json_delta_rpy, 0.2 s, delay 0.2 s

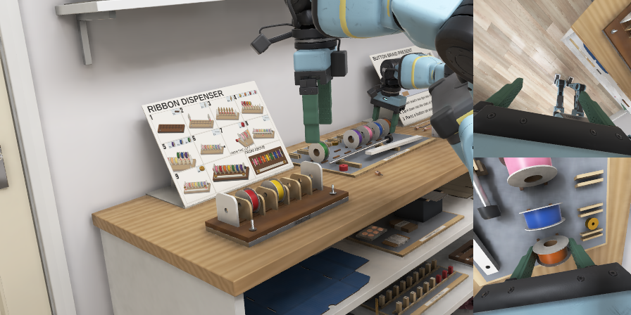R 368 -841 43, 18 -10 -98, 86 -47 21, 62. L 393 284 319, 0 0 -100, 0 -100 0, 110. Base. Camera 240 1131 523, 32 -91 -28, -95 -30 -8

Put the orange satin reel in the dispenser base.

{"right": {"position": {"x": 0.8, "y": 0.4, "z": 25.3}, "grip": 0.45}}
